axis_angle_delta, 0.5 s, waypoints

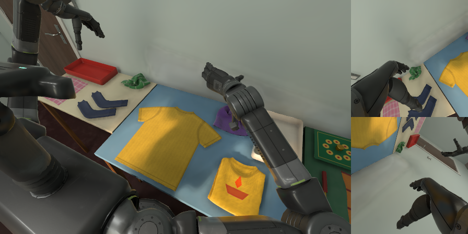R 571 -206 359, 98 -2 -18, 0 99 -12, 96, tips 15 -12 123, 21 106 124, 4 106 125, -13 107 122, -28 104 102. L 470 317 448, 0 0 -100, -100 0 0, 96, tips 15 12 123, 21 -106 124, 4 -106 125, -13 -107 122, -28 -104 102. Base. Camera 33 -304 725, 57 34 -74, 46 -89 -5

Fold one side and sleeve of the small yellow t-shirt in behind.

right position: -7.4 -4.5 -11.3; rotation: 0.23 0.95 -0.20 48.0; thumb: 0.0 0.0 0.0; index: 0.0 0.0 0.0; ring: 0.0 0.0 0.0; little: 0.0 0.0 0.0
left position: 0.0 0.1 0.0; rotation: -0.77 -0.54 0.34 0.2
base: 0.1 0.1 0.0
